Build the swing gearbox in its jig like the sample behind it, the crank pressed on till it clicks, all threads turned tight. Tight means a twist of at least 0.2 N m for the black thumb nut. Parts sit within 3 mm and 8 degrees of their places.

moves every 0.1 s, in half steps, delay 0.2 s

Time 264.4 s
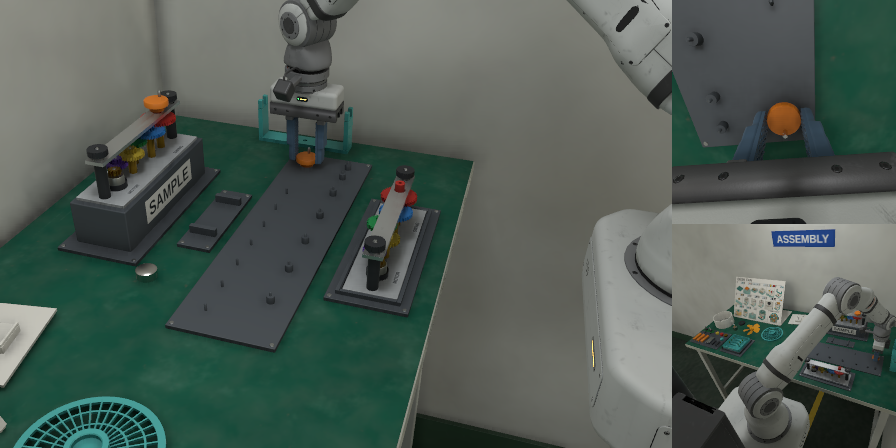C533 R494639513500600500404500528035e546522463

R521458472494500502500
R539456450491500502500
R551458433488500502500
R558462425487500503500
R559466424487500503500
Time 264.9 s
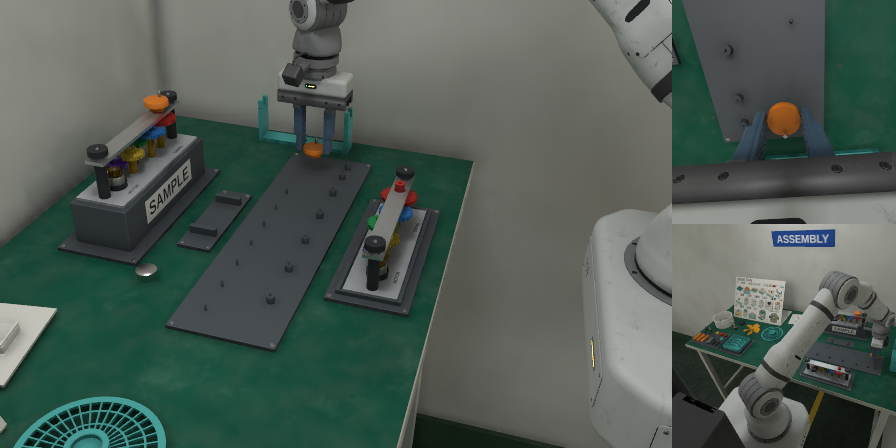C533 R500630505498600495404500528035e552510457

R559468424488498502500
R559468424488498502500
R561466423488500502500
R561466423487500503500
R559470424487500503500
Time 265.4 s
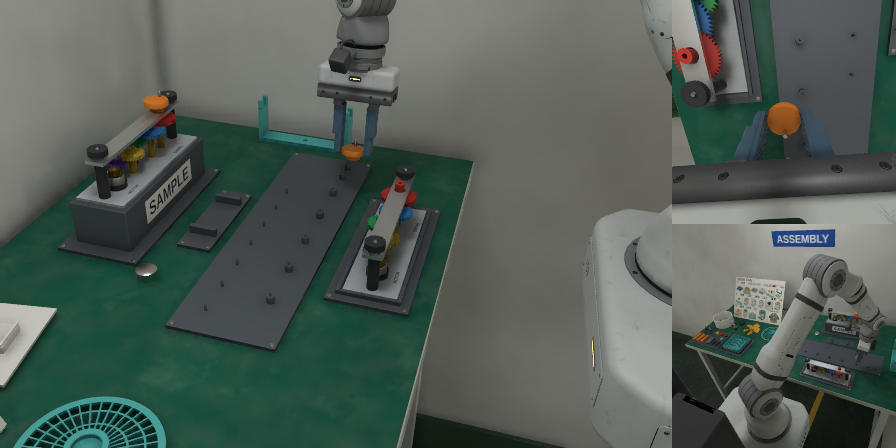C533 R517620483495599484404500527035e564494447

R551480433488500502500
R541492446490498503500
R523510468
R508520491497500500500
R500518500
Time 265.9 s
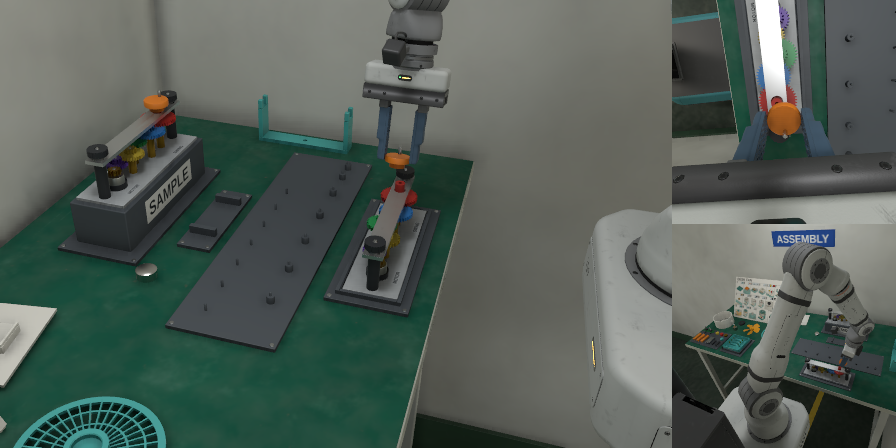C533 R529616467492597475404499527035e572487440

R498508501
hold
hold
R500504500
R498506501
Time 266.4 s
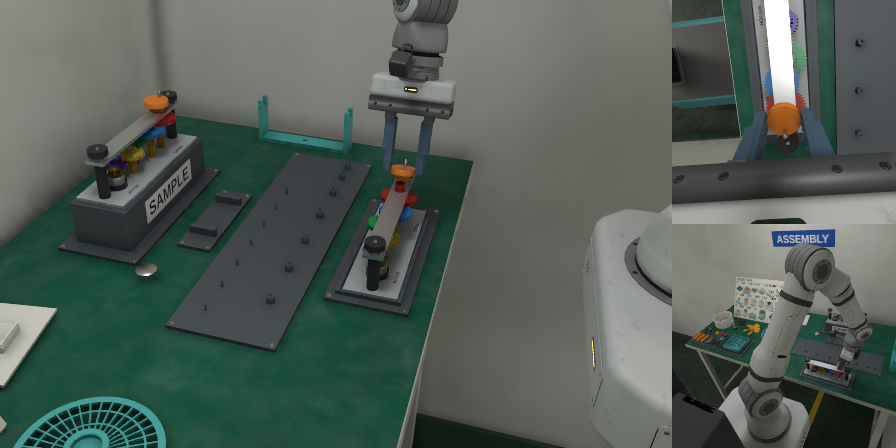C533 R529619467493596475404500527035e571488441

R498508501
R499506498
R499502496
R498500494
R498500494
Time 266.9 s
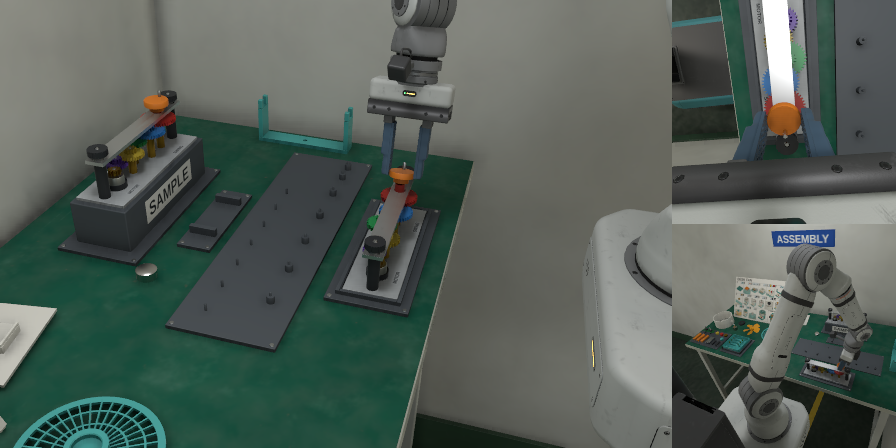C533 R529620467493596475404500527035e570489442

R499500493
R499500493504500499500
R498500494509500498500
R498502494516500495500
R499502496522500492500
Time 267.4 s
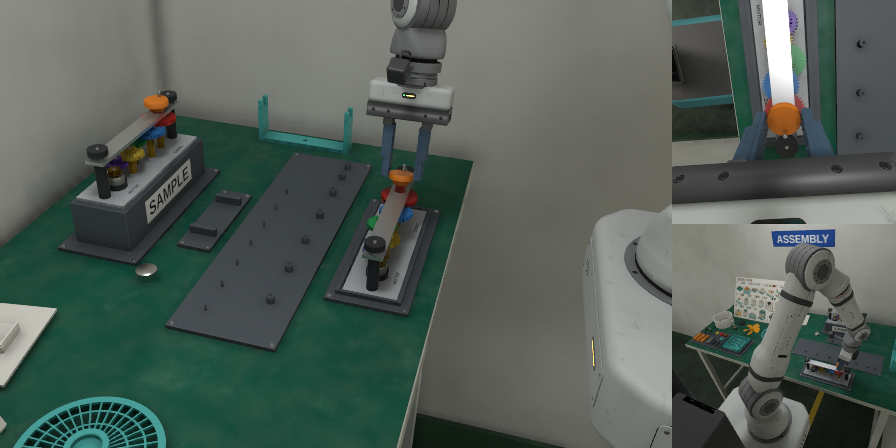C533 R529620466494598479404500527035e570488440

R500504497525500493500
R500502500523500494500
R500502503515500496500
hold
hold
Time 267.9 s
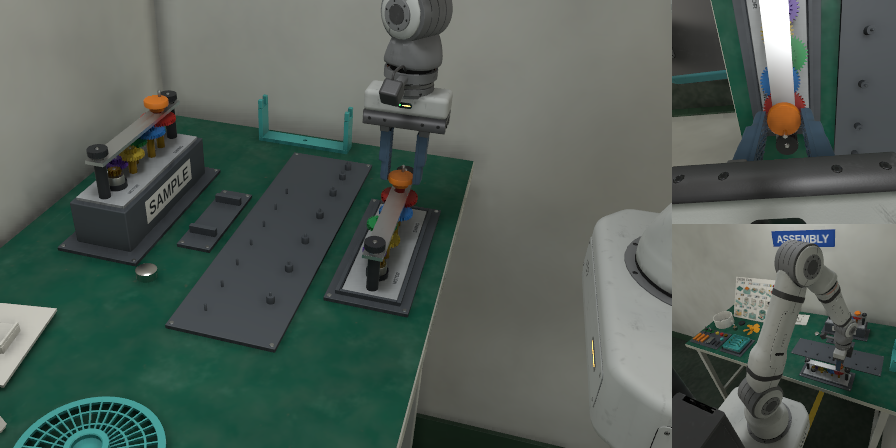C533 R529621466500600499404500527035e569486434

hold
R500502500
R500506500
R500508500
R502508499
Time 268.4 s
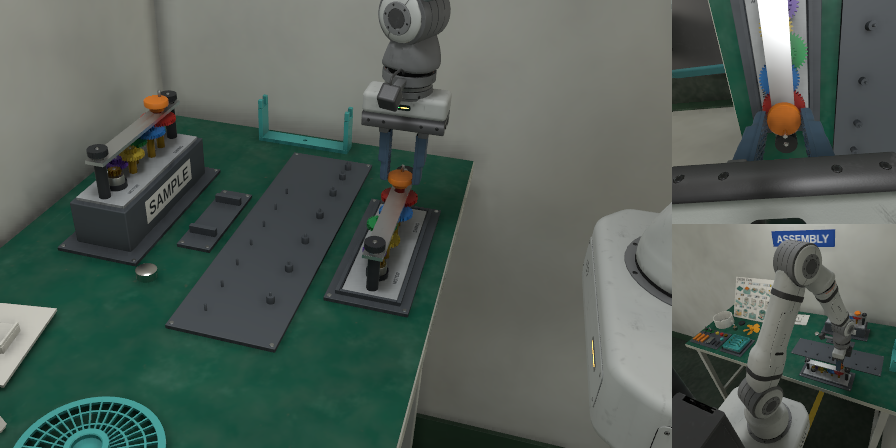C533 R529622466500600499404501527035e568486434

R500510500
R500512500
R500516500
R500520500
hold
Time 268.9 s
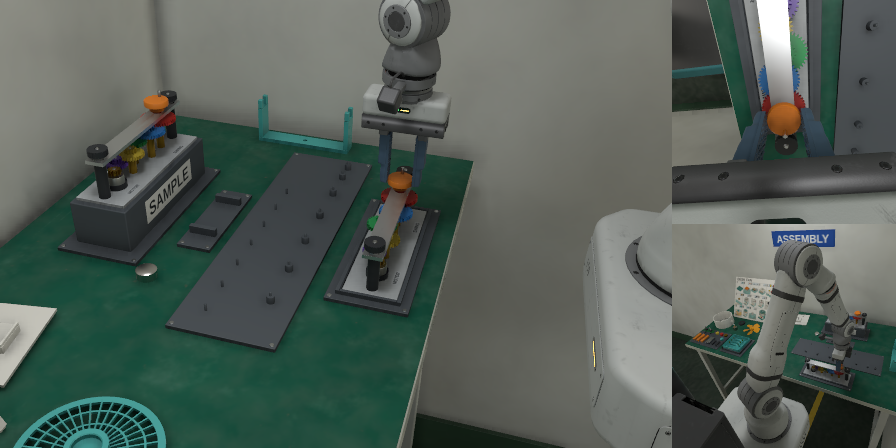C533 R529622466500600499404500527035e568487434

hold
R499522498
R499526498
R502528499
R502530499
hold
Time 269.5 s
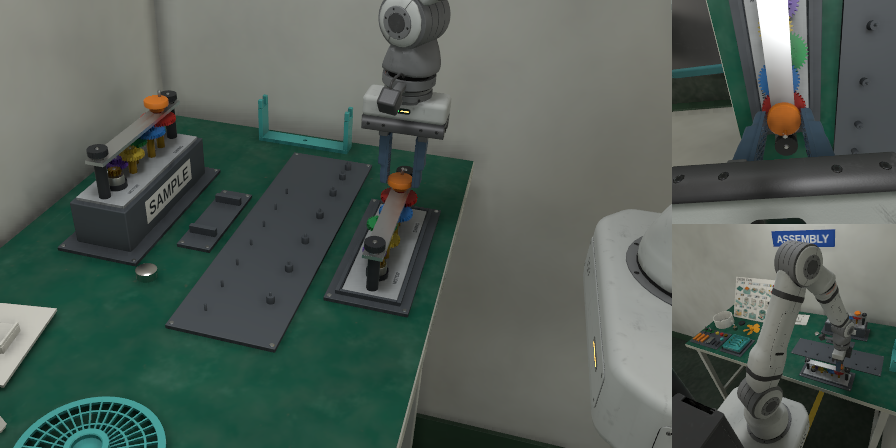C533 R529623466500600499404500527035e568487434

hold
R499520498
R499514498
R500506500
R502500499498500501516
hold
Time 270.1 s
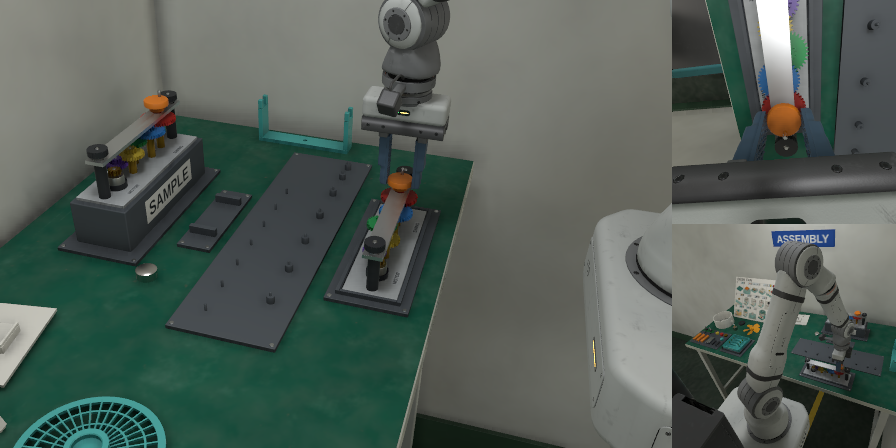C533 R529623466500600499404501527035e568487434

R500500500
hold
hold
hold
hold
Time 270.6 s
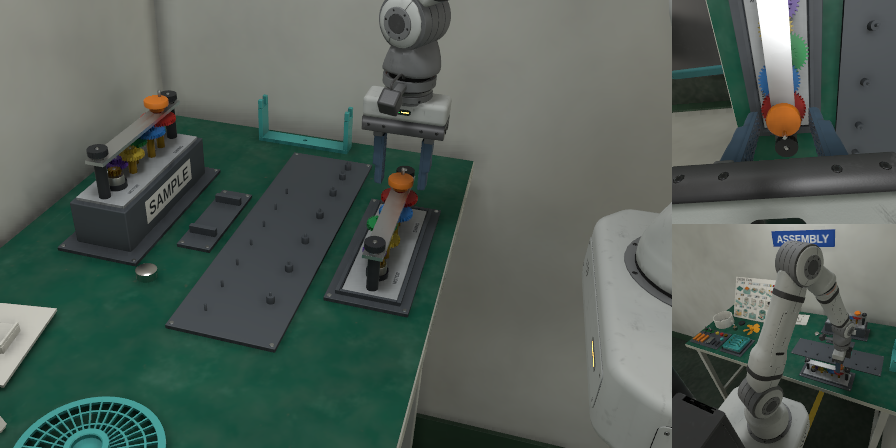C533 R529623466500600499404500527051e568487434

hold
R500478500
R500456500500500500540
R503446497500500500540
R506446498500500500540
R513446497500500500540
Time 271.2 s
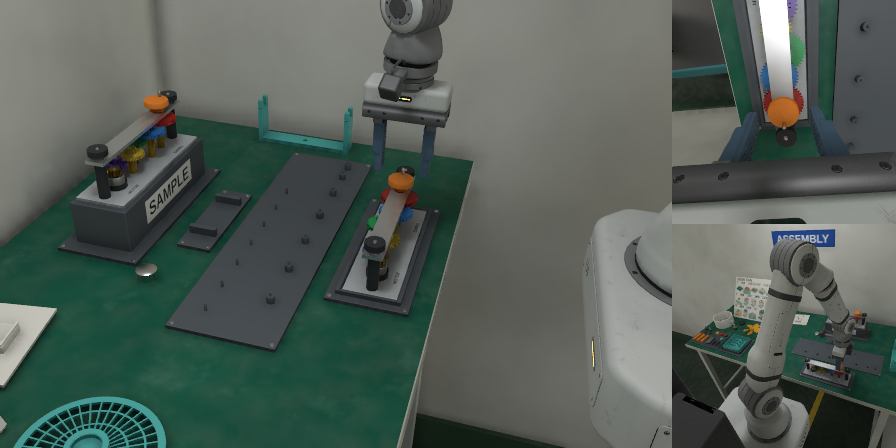C533 R529615466500600499404500527062e573483431

R522448495500500500539
R528454493
R525462493
R519474495
R512486498
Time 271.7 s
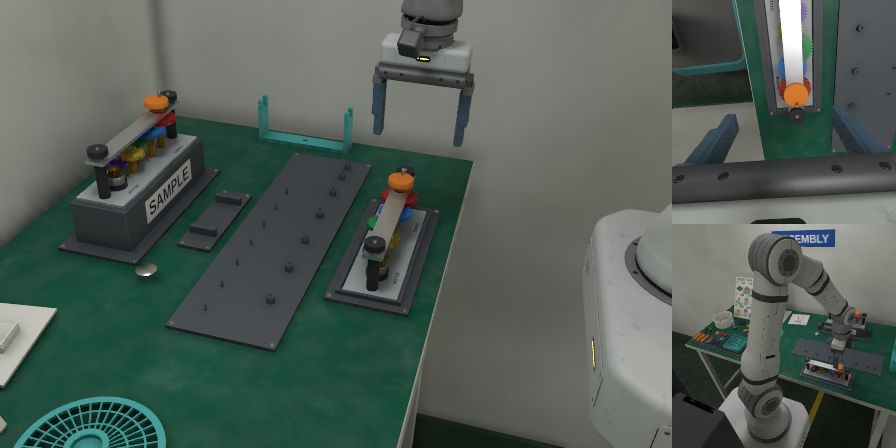C533 R534602464499600499404500527107e584478422

R504494499
hold
R500500500
hold
hold
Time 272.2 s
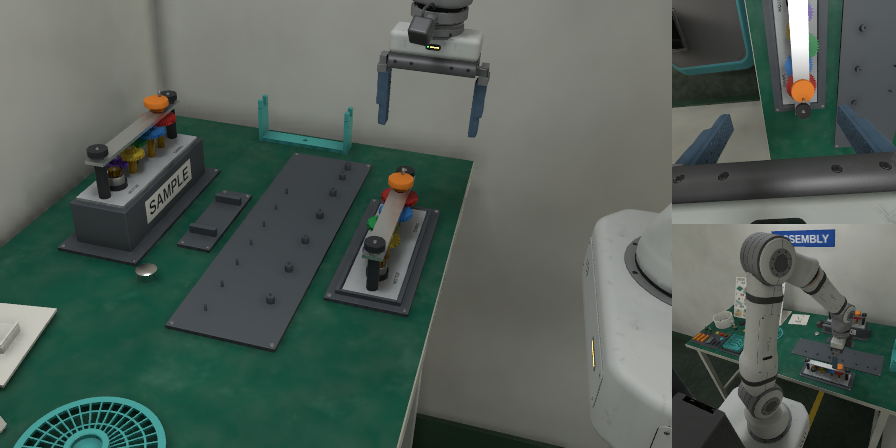C533 R536600464500600499404500527110e586477421

hold
hold
hold
hold
hold
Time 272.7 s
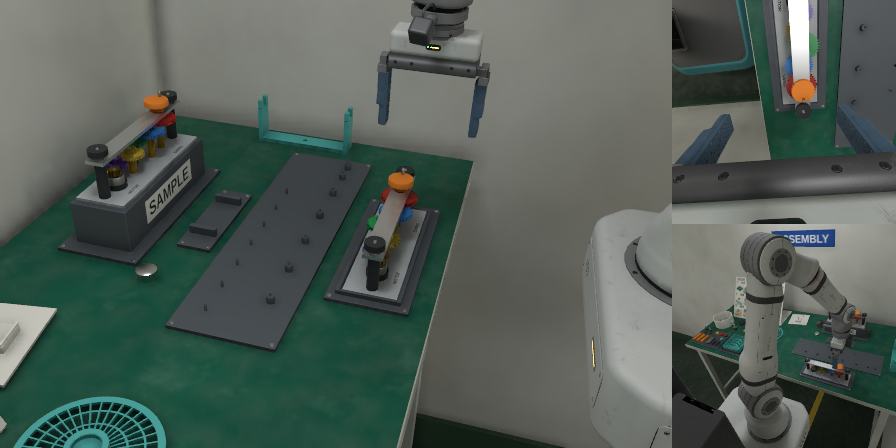C533 R536600464500600499404500527110e586477421

done
